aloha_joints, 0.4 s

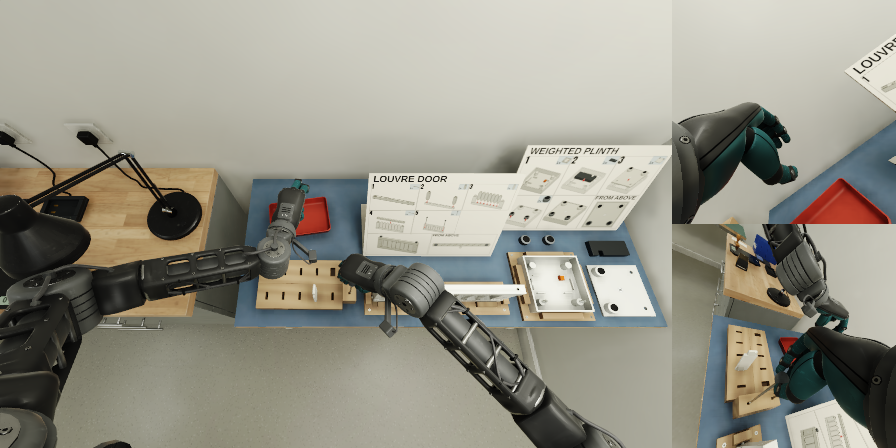R joints 20 31 -57 113 42 -57 -12, 369 17 1022, 1 5 -100, 34 94 5, 14, tips 14 31 124, 22 60 126, 3 59 126, -10 43 56. L joints 26 46 -70 104 -36 -62 100, 548 204 1023, 56 8 -82, -82 -10 -57, 38, tips 15 -20 124, 24 -73 126, 6 -73 125, -10 -40 66. Torso joints 591. Base. Head 16 67. Camera 216 16 1731, 38 10 -92, 27 -96 0
[0.459, 0.802, -1.226, 1.816, -0.632, -1.077, 1.738, 0.39, 0.015, -0.020, 0.124, 0.024, -0.073, 0.126, 0.006, -0.073, 0.125, -0.010, -0.040, 0.066, 0.348, 0.541, -0.991, 1.973, 0.728, -1.002, -0.209, 0.14, 0.014, 0.031, 0.124, 0.022, 0.060, 0.126, 0.003, 0.059, 0.126, -0.010, 0.043, 0.056, 0.591, 0.000, 0.000, 0.000, 0.272, 1.170]

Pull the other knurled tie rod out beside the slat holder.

[0.459, 0.802, -1.226, 1.815, -0.632, -1.078, 1.738, 0.39, 0.015, -0.020, 0.124, 0.024, -0.073, 0.126, 0.005, -0.073, 0.125, -0.010, -0.040, 0.066, 0.344, 0.538, -0.995, 1.961, 0.725, -0.991, -0.214, 0.00, 0.016, 0.042, 0.121, 0.021, 0.050, 0.123, 0.003, 0.058, 0.125, -0.010, 0.043, 0.056, 0.591, 0.000, 0.000, 0.000, 0.272, 1.170]
